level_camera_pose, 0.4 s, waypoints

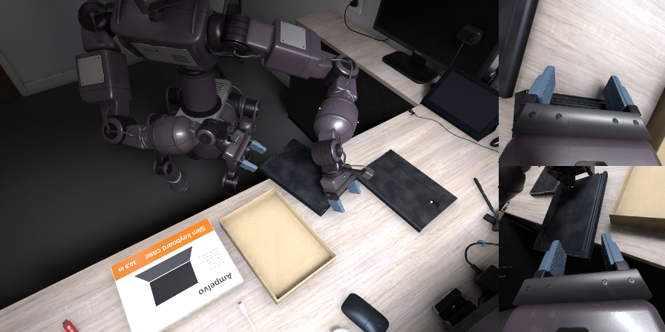R 21 769 657, 87 40 -29, -41 25 -88, 60. L 296 821 537, 44 80 -40, -69 1 -73, 81. Camera 844, 0 78 63, 100 0 0
R505692414587540471459525412060 L574705384544580460431501427081

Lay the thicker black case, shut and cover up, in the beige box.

L572706387544581460433500426081
